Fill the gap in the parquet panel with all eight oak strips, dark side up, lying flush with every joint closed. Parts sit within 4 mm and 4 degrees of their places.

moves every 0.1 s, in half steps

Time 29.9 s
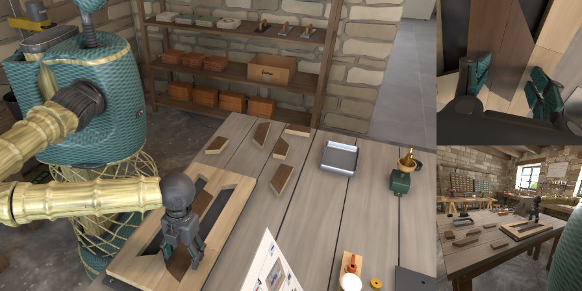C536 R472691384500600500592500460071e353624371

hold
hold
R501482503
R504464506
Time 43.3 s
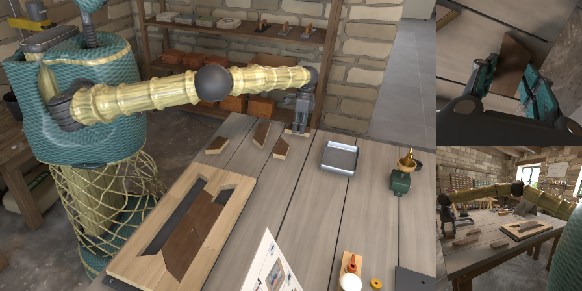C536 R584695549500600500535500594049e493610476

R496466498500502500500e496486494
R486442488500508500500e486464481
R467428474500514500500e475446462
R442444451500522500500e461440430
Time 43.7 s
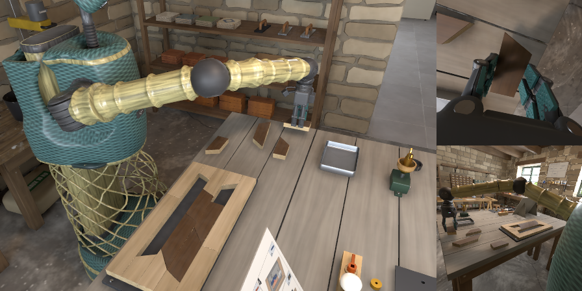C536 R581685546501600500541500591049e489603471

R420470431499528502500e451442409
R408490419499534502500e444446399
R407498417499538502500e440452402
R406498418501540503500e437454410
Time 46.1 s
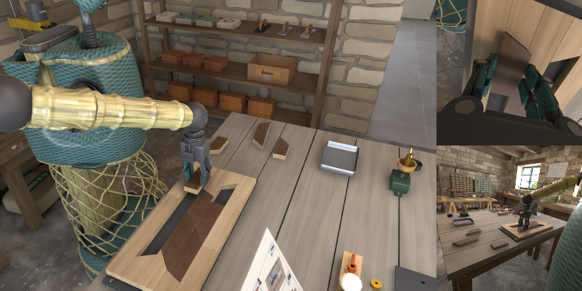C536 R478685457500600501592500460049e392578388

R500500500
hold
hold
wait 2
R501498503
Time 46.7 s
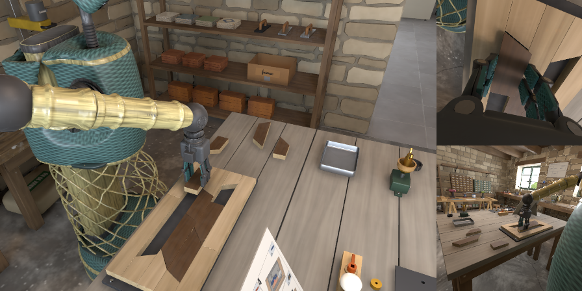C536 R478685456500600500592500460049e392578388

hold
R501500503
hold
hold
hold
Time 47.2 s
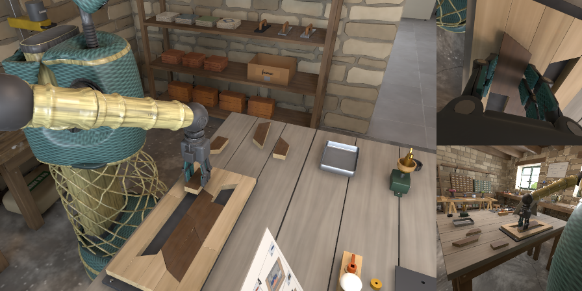C536 R478686457500600500592500460049e392578389

R497502501
R497506503498500499500
R499512502
R499516502
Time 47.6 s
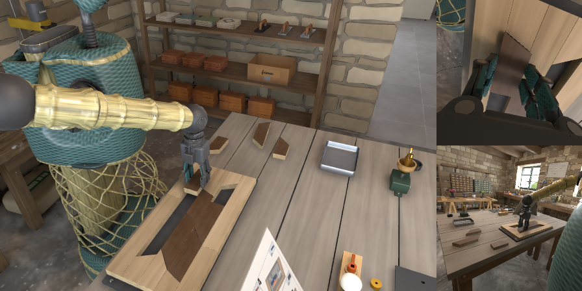C536 R477688457500600500592500460049e393578389

R500518500
R500516500
R499510502
R501504503500500500522e503508497
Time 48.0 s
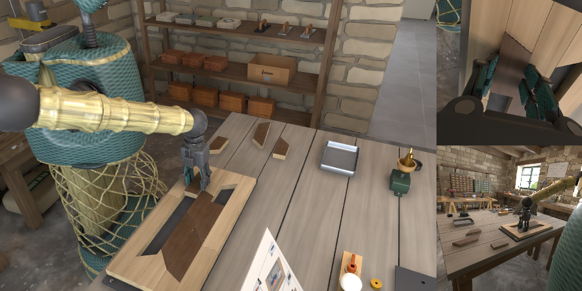C536 R477691457500600500592500460049e395578389

hold
R500500500
hold
hold
hold
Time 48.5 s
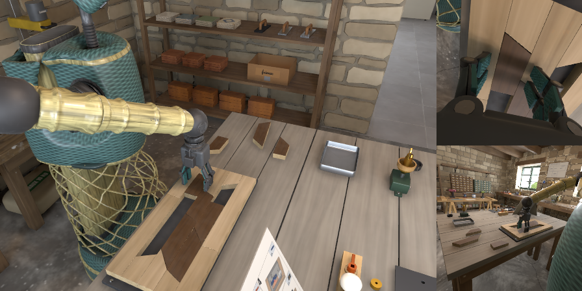C536 R477691457500600500592500460071e395579388

R499484502
R501468507
R509450532500502500500
R516444561e530456534
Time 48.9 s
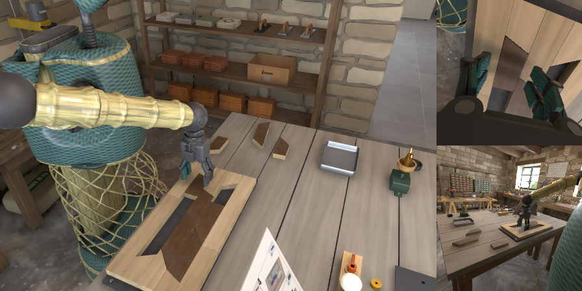C536 R478684460500600500591500459071e395576390

R524458590e563450552
R528480611500502500500e589448567
R532496619e601454576
R531500621502502501500e601460580
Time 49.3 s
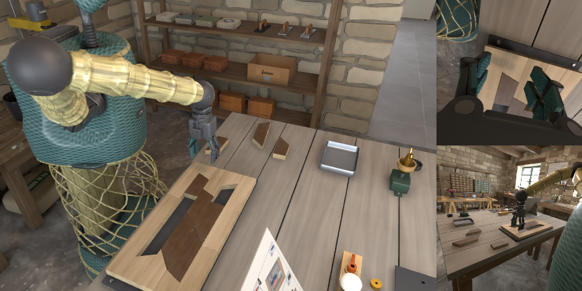C536 R484679482500600499591499458071e412564405

R531502621502504501500e598466583
R532504619503504499500e593472585
R530512616e589482588
R528522611503502499500e587490587
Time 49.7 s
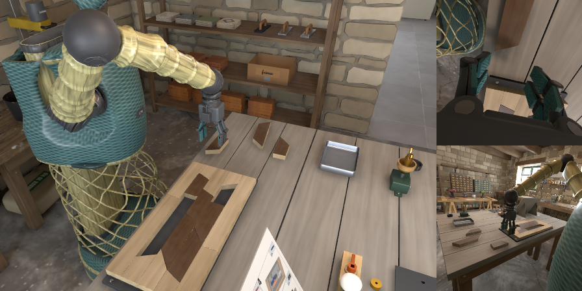C536 R490680507500600499590500456071e433557425

R523536583
R514544551
R505536524
R501522507
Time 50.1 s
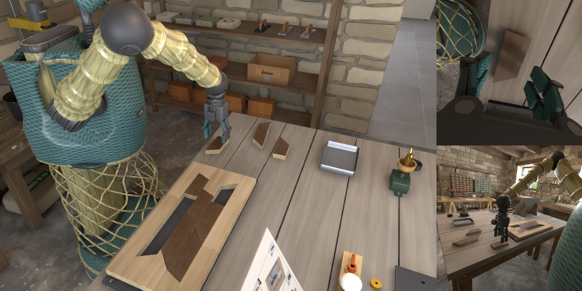C536 R494688520500600500590500456071e446558437

hold
hold
hold
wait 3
R501502498
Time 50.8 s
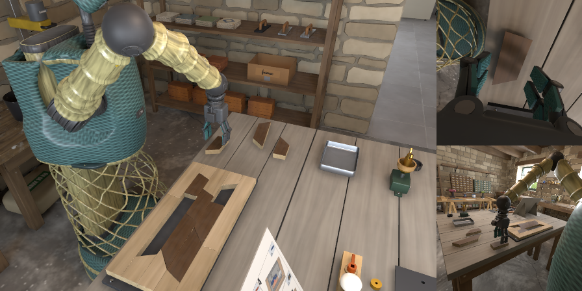C536 R494689520500600500590500456071e446558437

hold
R500500500
hold
R499500502
R503512510
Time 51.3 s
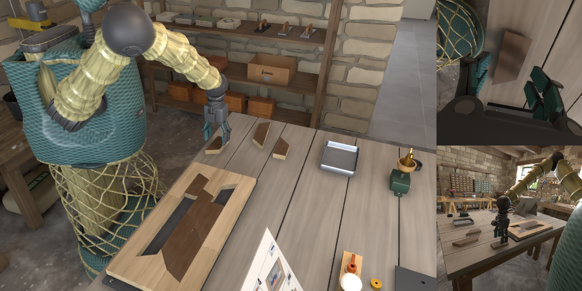C536 R494689520500600500590500456071e446558437

R506524517
R507530516e527516513
R503526508502502501500e520518504
R499516502
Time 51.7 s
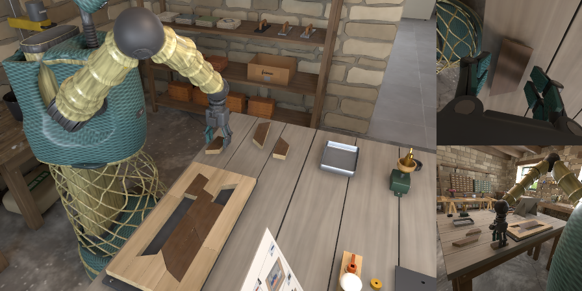C536 R495695523500600501589501455071e451561440

R499504502500500500500
R499500502
R500500500500500500466
hold
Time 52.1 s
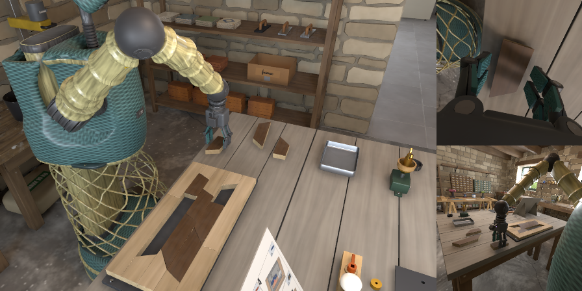C536 R495695523500600501589501455065e452561441

hold
hold
hold
hold
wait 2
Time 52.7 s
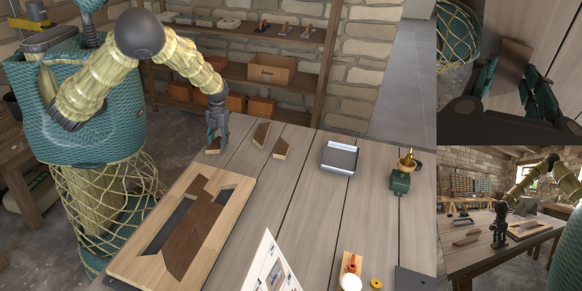C536 R495695523500600501589501455049e452561440

R499484502
R501466498500504500500
R500442483500522500500e458474481
R502430464500546500500e439462475
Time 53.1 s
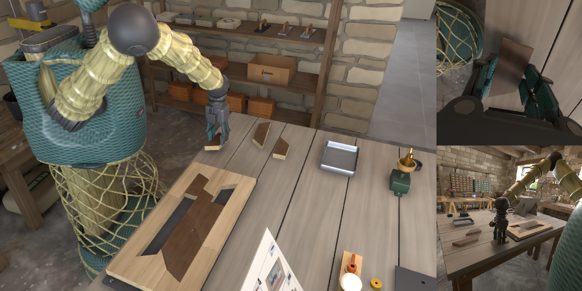C536 R495688522500600501586500449049e447558438

R501446438500570500500e432460477
R505472420499584502500e435464484
R506488416499590502500e442466494
R505496420497592501500e453466505
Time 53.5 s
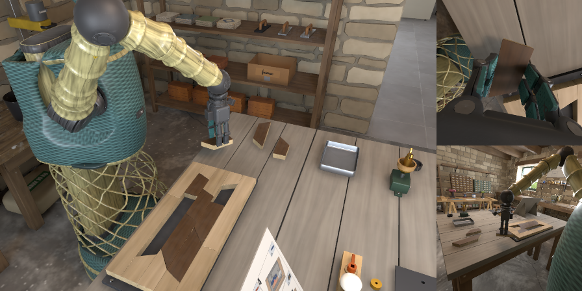C536 R496680506500600502542501409049e432550434

R503498424497592501500e461464512
R506500427498590499500e465466518
R505500429498590499500e467466523
R505498431499590502500e471468529
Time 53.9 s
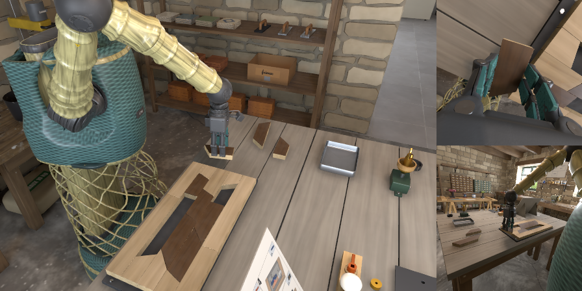C536 R497681489500600501473501404049e424543436

R505496431499590502500e476468531
R505498429497592501500e480472533
R503500428498592499500e484474534
R503500428498590499500e489476537
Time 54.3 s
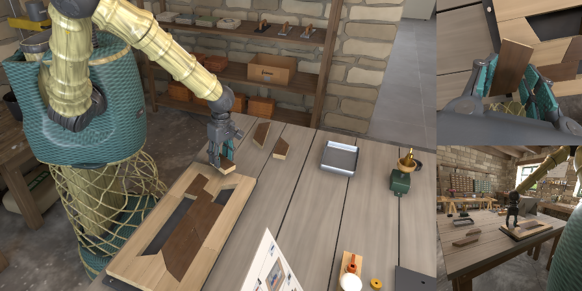C536 R498681473500600501417501444049e419537443

R505498424498590499500
R505500420500590500500
R505502413500588500500e504490528
R505508413498580499500e511496520
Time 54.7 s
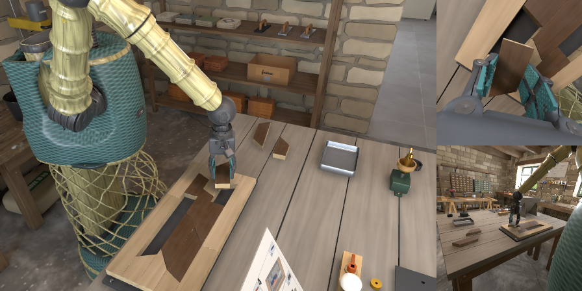C536 R499681455501600502400500509049e418534449

R506514433498560499500
R503520460498536499500
R500518483498516499500
R499512497
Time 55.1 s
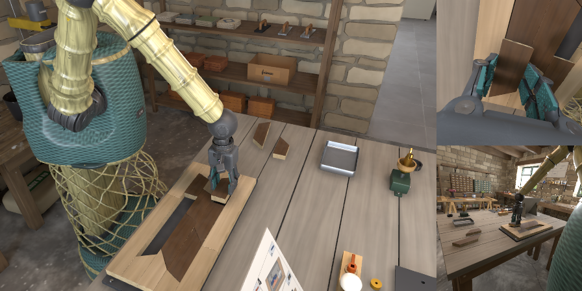C536 R500685445501600501409501540049e422534451

hold
hold
hold
R501502503
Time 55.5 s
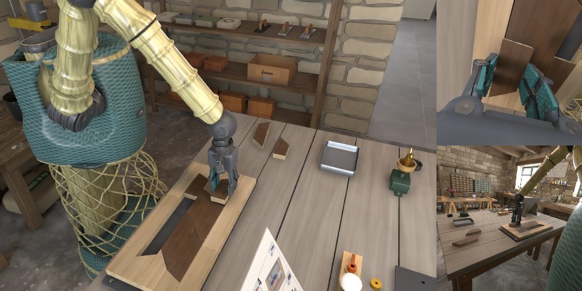C536 R500685445501600500408501540049e423534451

R502508505499500502500
R500514504
R499516502
R500518500
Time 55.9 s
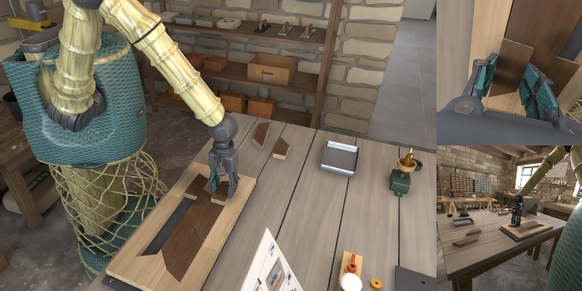C536 R500688446501600500409501540049e425535452

R500518500
R500512500
R499504502
hold
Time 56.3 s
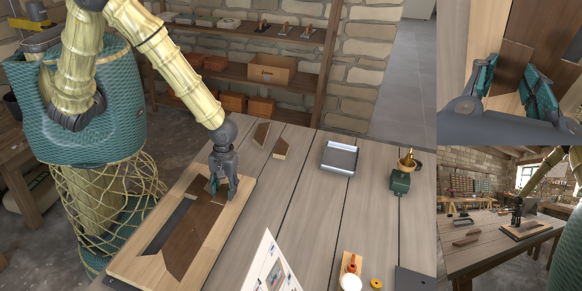C536 R500691446501600500409501540049e427537452

R500500500
hold
hold
R499498502500500500522
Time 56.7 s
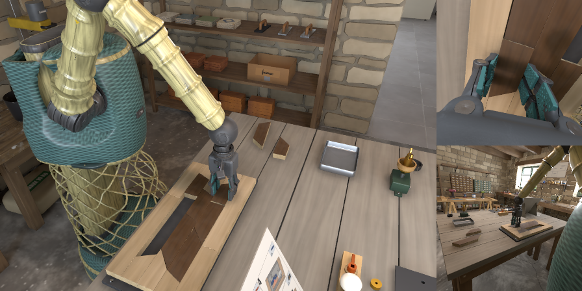C536 R500691445501600500408500540049e428537452

hold
hold
R500500500
hold
hold
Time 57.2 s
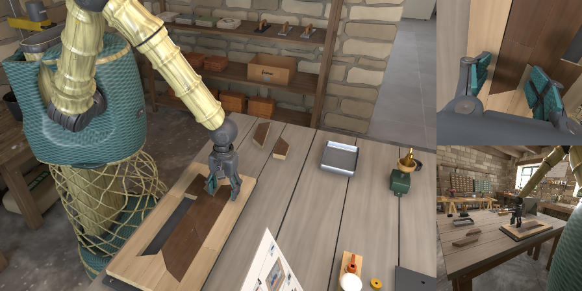C536 R500691445501600500408500540071e427537452

hold
R501484503
R504468506e476490497
R520450525e477486510
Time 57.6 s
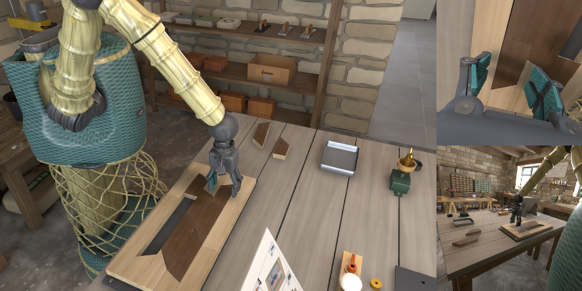C536 R500686447501600500408500540071e425536452

R539442546e492484529
R561456572
R576480589500498500500
R581496593
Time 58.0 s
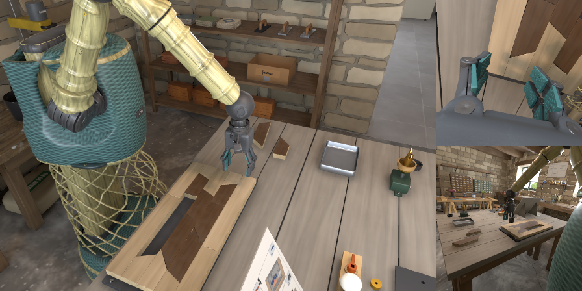C536 R515679463500600500408500540071e429534462

R582500591502498501500e559520550
R579500593e559524546
R581502593500498500500e559526550
R582502596e560528555
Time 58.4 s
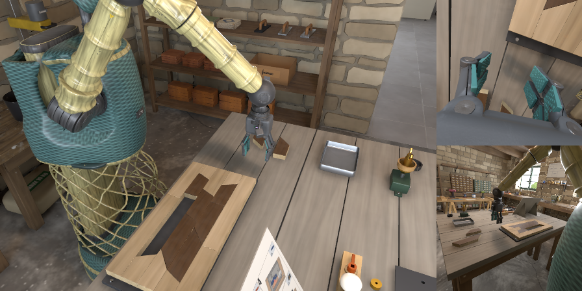C536 R532679483499600500408500538071e442539474

R580502595501498498500
R579500593501498498500
R579502593e555538555
R579512593
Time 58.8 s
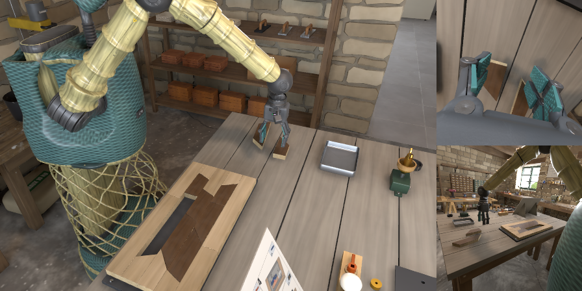C536 R550679504500600499407500538071e455546487

R575524587501498498500
R556536564
R534544540
R516534515
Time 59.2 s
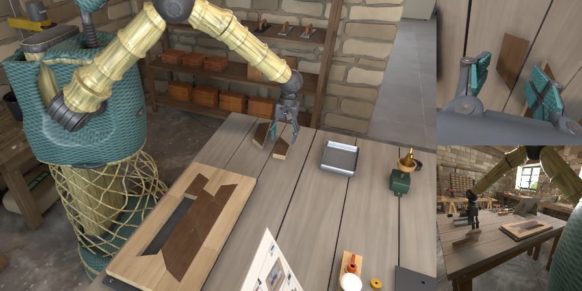C536 R560687516500600499407500537071e466556497

R506520502
R501506498
R498502499
hold
hold
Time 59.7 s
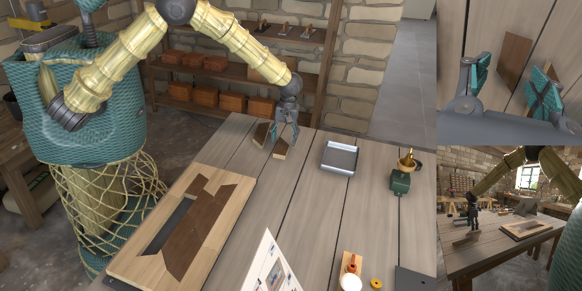C536 R561689516500600500407500537071e467558498

R496512490e504506484
R492524482e508510480
R493530484501500503500e510514487
R496528494
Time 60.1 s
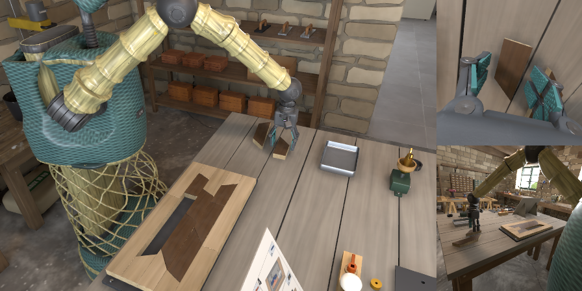C536 R560693513500600500407500537071e468559495

R498518499
hold
hold
R499500502500500500466
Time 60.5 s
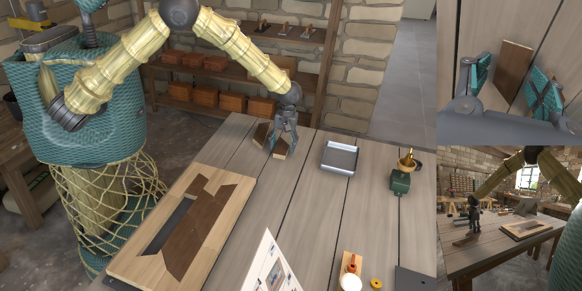C536 R559695513499600500407499537071e469561495

hold
hold
R500498500
hold
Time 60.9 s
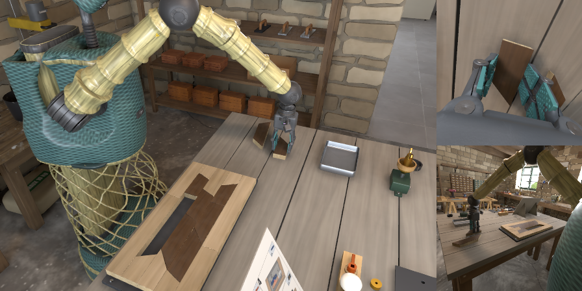C536 R560695513499600500407499537049e469561495

hold
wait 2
R500484500
R496466498500496500500
R484442487500484500500
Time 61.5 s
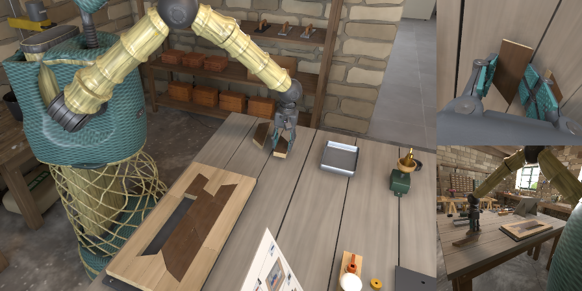C536 R559692513499600500407499536049e468559495

R468432472500470500500
R441446448500450500500e446452422
R418474430500434500500e442458394
R409490422502422501500e440470383
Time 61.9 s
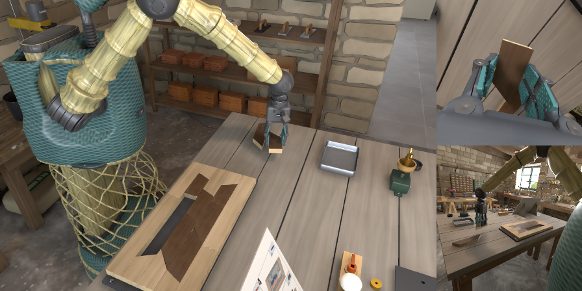C536 R547681503500600500400500500049e456549479

R407496421499414502500e439480380
R410500424499412502500e438492377
R412500423499410502500e436500377
R415500427499410502500e432510380
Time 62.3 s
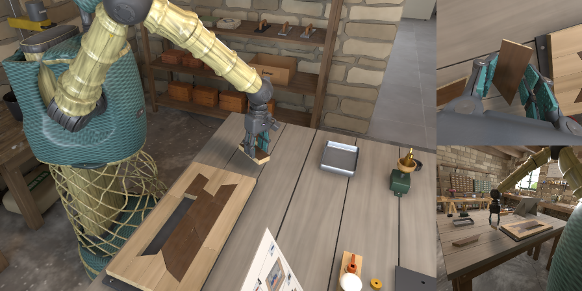C536 R528681486501600500421500438049e442546453

R417500429499408502500e428516380
R418500430499410502500e425524383
R419500428499410502500e418530384
R417500427497410501500e412538387
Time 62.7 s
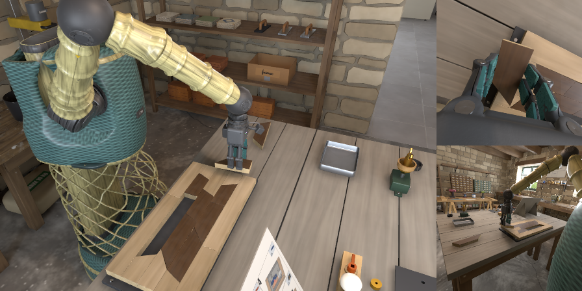C536 R510681471501600500479500402049e424550426

R415500429497408501500e403546389
R413500428499410502500e396552395
R412500423499410502500e386560398
R411500423499414502500e380568403
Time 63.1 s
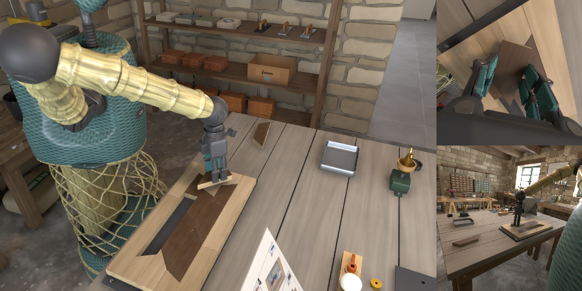C536 R491681455502600500546500411049e401562402

R410502424499420502500e375574415
R412504425499430502500e376578428
R418508430497438501500e380582438
R439516449497456501500e415566459
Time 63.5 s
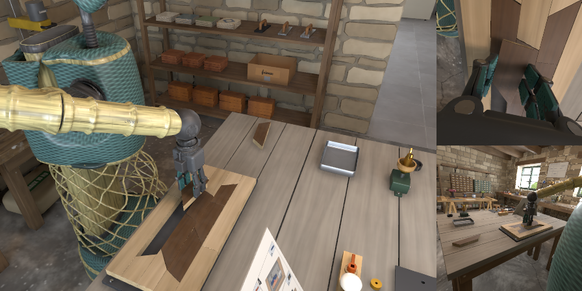C536 R472682439502600501586499448049e373579385

R465522470498474504500e458544476
R486518488498488504500
R495512496
R500504500
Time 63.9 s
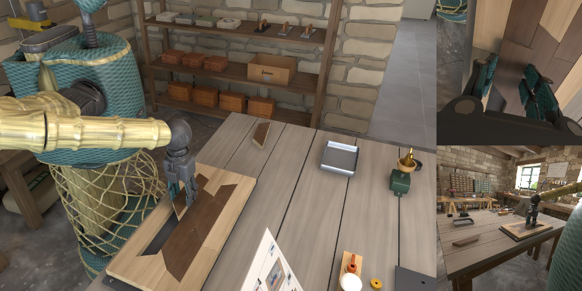C536 R468685434501600501591500460049e367586382

R500502500
hold
hold
hold
hold
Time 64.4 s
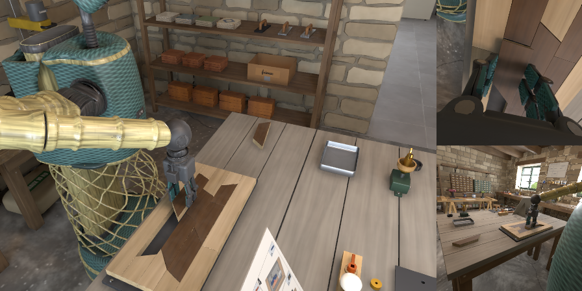C536 R467686434501600501591500459049e367586382

R501500503
R498504504
R498510504
R499516502
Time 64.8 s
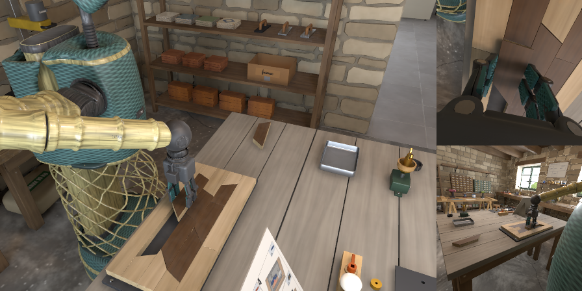C536 R467687435501600501591500459049e368586382

R502518501
R502516501
R501510503
R499504502498500499522
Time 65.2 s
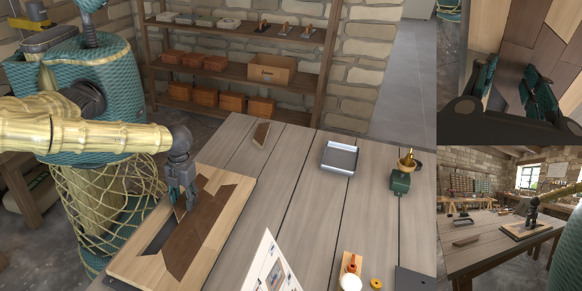C536 R468691435501600501591500459049e370586381

hold
hold
hold
hold
hold
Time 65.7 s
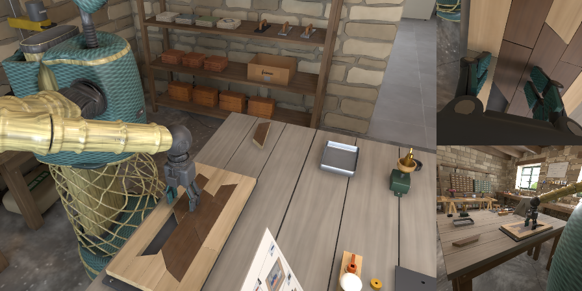C536 R467691435501600500591499459071e370586382

R501484503
R506466507
R521450528e518472514
R538444554500498500500
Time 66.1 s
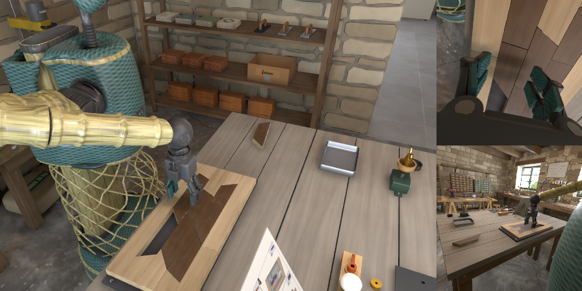C536 R469684437501600500591499459071e371583383

R556460579
R568480597502496501500e616432556
R574494604502496501500e627446560
R574500604e625456564
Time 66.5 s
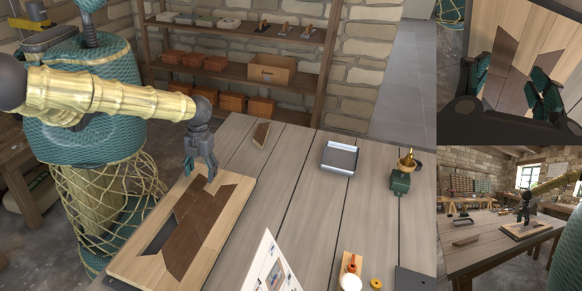C536 R483678456500600500592500462071e394568395

R574502604501496498500e620464566
R574500604501494498500e615474568
R574500604503496499500e609480572
R574502604503496499500e604488575
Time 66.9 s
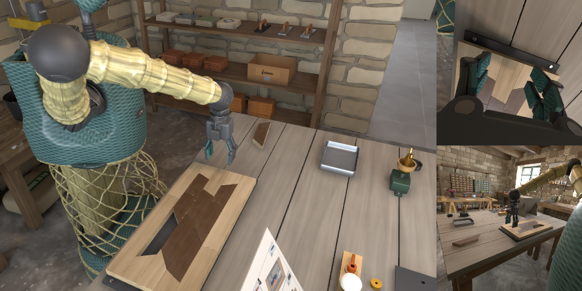C536 R499678479500600500593500464071e420561412

R574502604503496499500e601494576
R574500604503496499500e594498577
R574500604e589504577
R573502601501496498500e585510578
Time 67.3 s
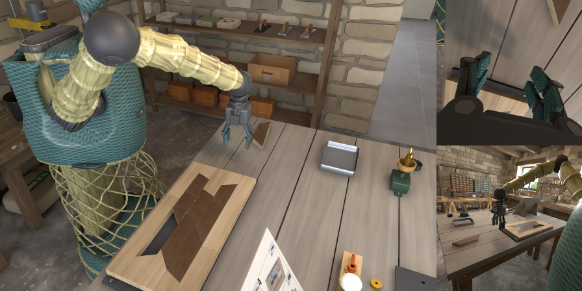C536 R515678501500600500594500467071e441560429

R575502602e582512581
R575502602501496498500e578516584
R573510601e576524583
R569522595501498498500e573532581
